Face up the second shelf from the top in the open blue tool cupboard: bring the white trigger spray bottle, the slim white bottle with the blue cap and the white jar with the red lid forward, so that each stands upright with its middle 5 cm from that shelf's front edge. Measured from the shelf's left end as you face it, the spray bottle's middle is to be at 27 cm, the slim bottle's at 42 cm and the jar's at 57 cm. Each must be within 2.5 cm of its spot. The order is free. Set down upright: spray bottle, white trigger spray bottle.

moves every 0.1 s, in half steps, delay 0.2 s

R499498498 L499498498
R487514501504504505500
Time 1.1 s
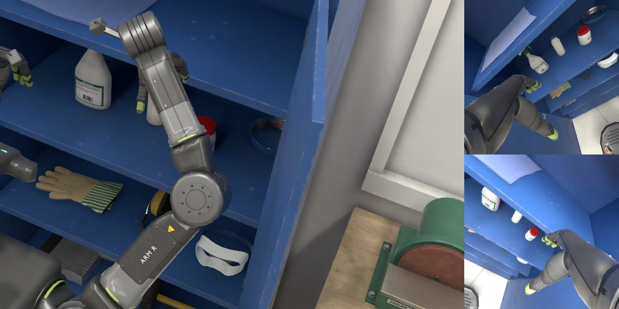C541 R487706529500600500538500592096t515488623i521606624m504606625r487607622l472604602e514707458 L410726540500600500462500408096t515512623i521394624m504394625r487393622l472396602e338722534

R470540507508510514500
R455564516513514520500
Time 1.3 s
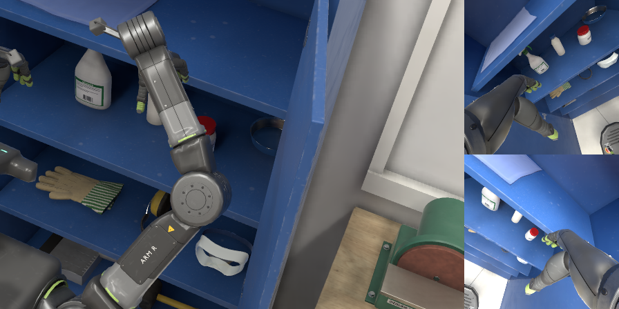C541 R486708530499600501539499592096t515488623i521606624m504606625r487607622l472604602e515708457 L410726540500600500462500408096t515512623i521394624m504394625r487393622l472396602e338722534

R447578524519518522500 L502498499
R445580534522520525500
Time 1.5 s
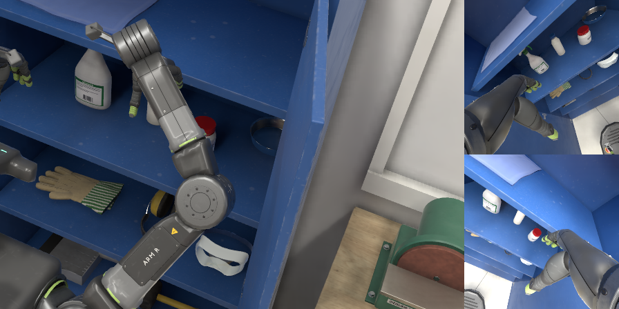C541 R479716532490599508545497589096t515488623i521606624m504606625r487607622l472604602e518710458 L410726539500600500462500408096t515512623i521394624m504394625r487393622l472396602e338722534

R448582541523518527500
R454578549525516526500
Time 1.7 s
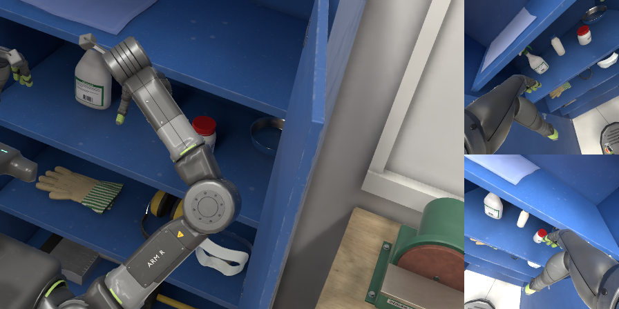C541 R473725537482597517552495585096t515488623i521606624m504606625r487607622l472604602e521713458 L410726540500600500462500408096t515512623i521394624m504394625r487393622l472396602e338722534

R457576556527516525500e512526521
R461570564529514524500
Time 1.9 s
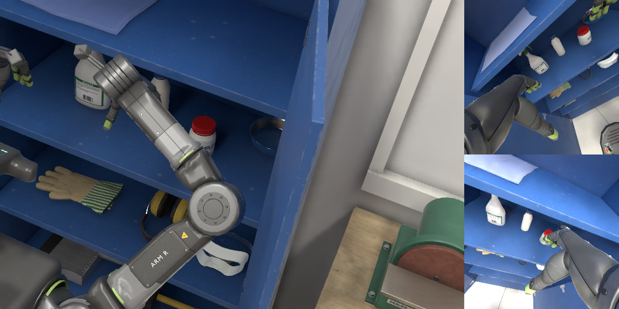C541 R469731541477594524556492583096t515488623i521606624m504606625r487607622l472604602e523717461 L410726540500600500462500408096t515512623i521394624m504394625r487393622l472396602e338722534

R466568570529512524500
R471566577529510526500
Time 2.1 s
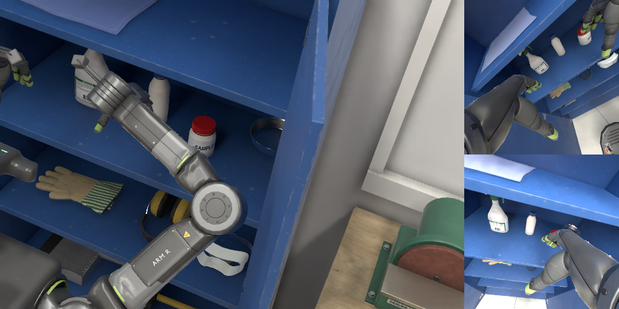C541 R465739548470589535561489578096t515488623i521606624m504606625r487607622l472604602e524719463 L410726540500600500462500408096t515512623i521394624m504394625r487393622l472396602e338722534

R477562581529508526500
R479558586529508526500
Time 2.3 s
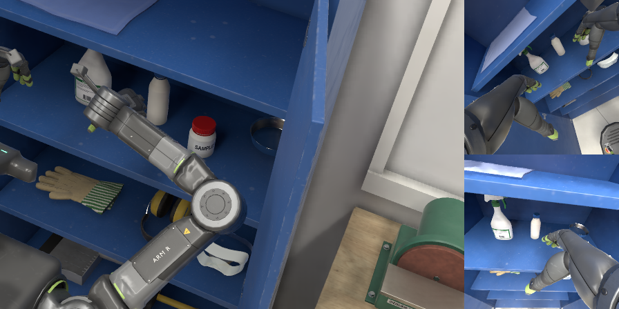C541 R461747559462579548566487574096t515488623i521606624m504606625r487607622l472604602e524723468 L410726540500600500462500408096t515512623i521394624m504394625r487393622l472396602e338722534

R484554591529506526500
R485550594528504529500
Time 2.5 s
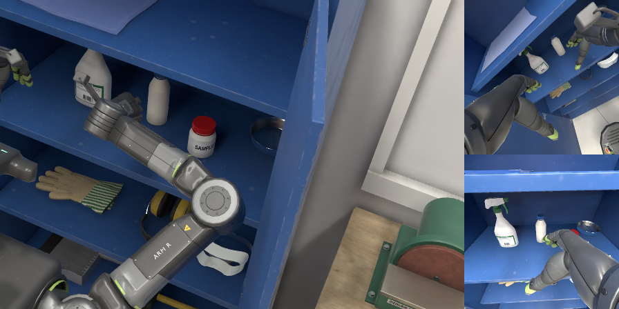C541 R458753569456570556569486571096t515488623i521606624m504606625r487607622l472604602e524729474 L410726540500600500462500408096t515512623i521394624m504394625r487393622l472396602e338722534

R489550597527502530500
R490546601527502530500
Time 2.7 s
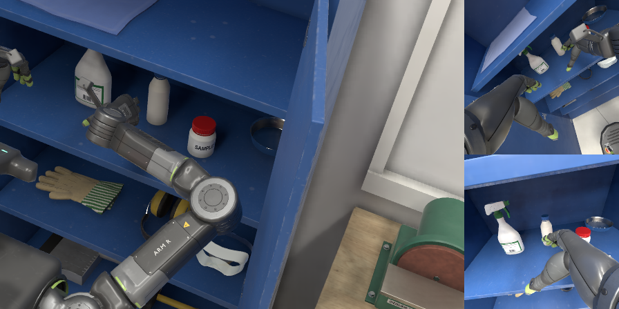C541 R457757576452562561570486570096t515488623i521606624m504606625r487607622l472604602e523736480 L410726540500600500462500408096t515512623i521394624m504394625r487393622l472396602e338722534

R492542600526500532500
R493540597522500534500e473584552
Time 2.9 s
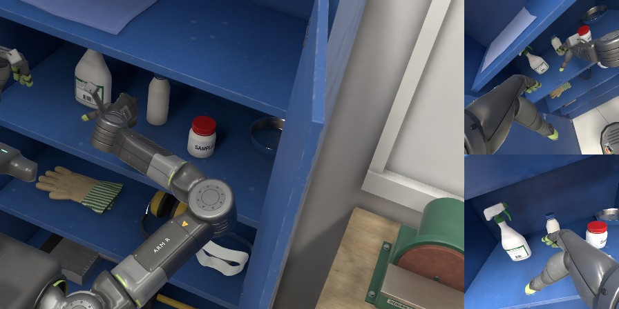C541 R454763590444548567572488568096t515488623i521606624m504606625r487607622l472604602e522744486 L410726540500600500462500408096t515512623i521394624m504394625r487393622l472396602e338722534

R495538596520500535500
R494530588519498533500
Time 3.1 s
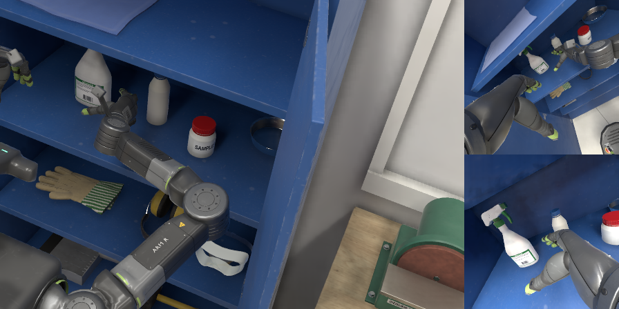C541 R453766598439539569572492569096t515488623i521606624m504606625r487607622l472604602e519753492 L410726540500600500462500408096t515512623i521394624m504394625r487393622l472396602e338722534

R494528575516498530500
R501518550510500522500e469564523
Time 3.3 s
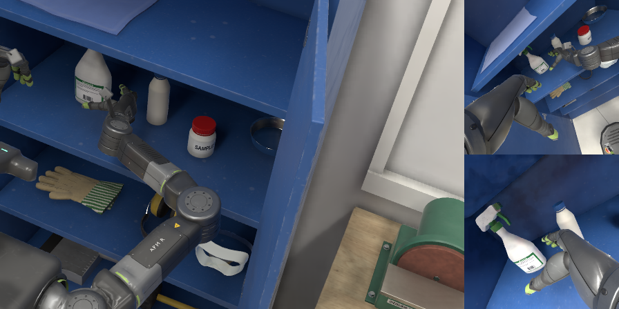C541 R451770610433524570572497570096t515488623i521606624m504606625r487607622l472604602e515762496 L410726540500600500462500408096t515512623i521394624m504394625r487393622l472396602e338722534

Re483536512
hold
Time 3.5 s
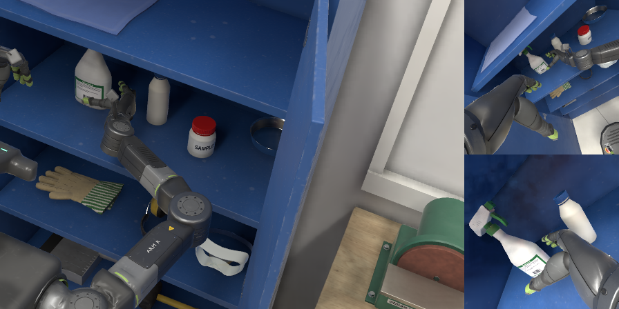C541 R451772614431518570572500570096t515488623i521606624m504606625r487607622l472604602e511769499 L410726540500600500462500408096t515512623i521394624m504394625r487393622l472396602e338722534

R504494498
hold
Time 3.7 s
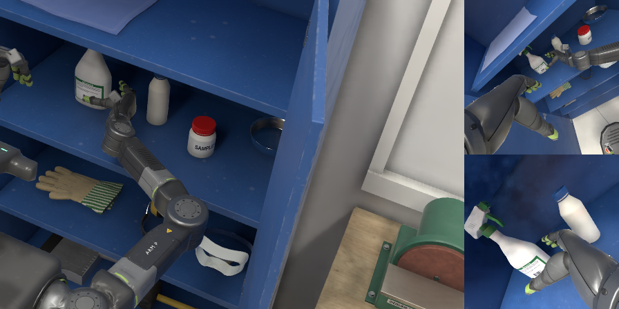C541 R451772614432517571572500569096t515488623i521606624m504606625r487607622l472604602e511770499 L410726540500600500462500408096t515512623i521394624m504394625r487393622l472396602e338722533

R502498499
hold
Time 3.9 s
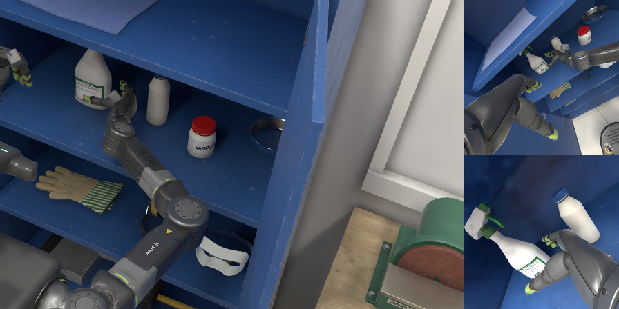C541 R451772614432517571572500569096t515488623i521606624m504606625r487607622l472604602e511770500 L410726540500600500462500408096t515512623i521394624m504394625r487393622l472396602e338722533

hold
R502496495
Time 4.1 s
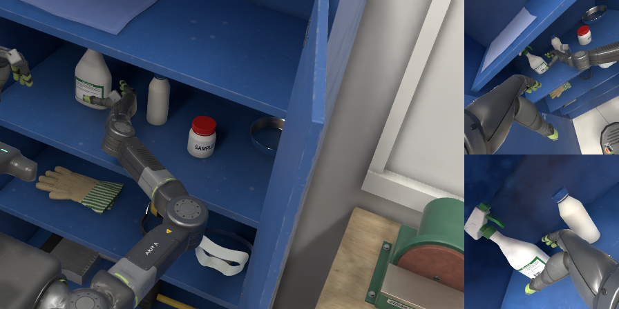C541 R451772615432517571572500569096t515488623i521606624m504606625r487607622l472604602e511770500 L410726540500600500462500408096t515512623i521394624m504394625r487393622l472396602e338722534

R504494494
hold
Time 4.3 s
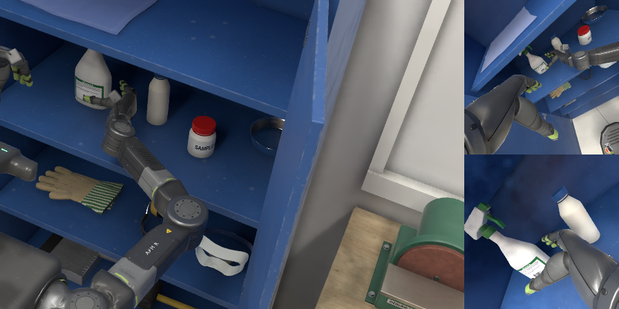C541 R451772614432517571572500569096t515488623i521606624m504606625r487607622l472604602e511770499 L410726540500600500462500408096t515512623i521394624m504394625r487393622l472396602e338722534

hold
hold
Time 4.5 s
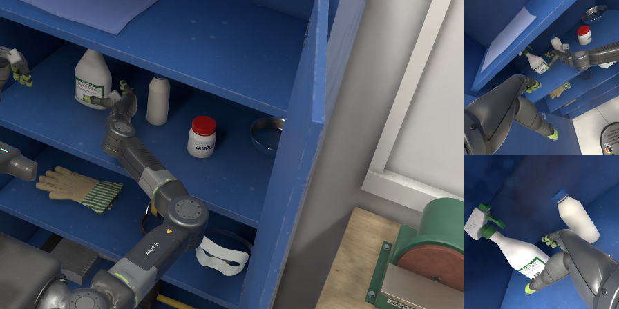C541 R452771614432517571572500569096t515488623i521606624m504606625r487607622l472604602e511770499 L410726540500600500462500408096t515512623i521394624m504394625r487393622l472396602e338722534

R491502519500494500500
R480506544500488500500
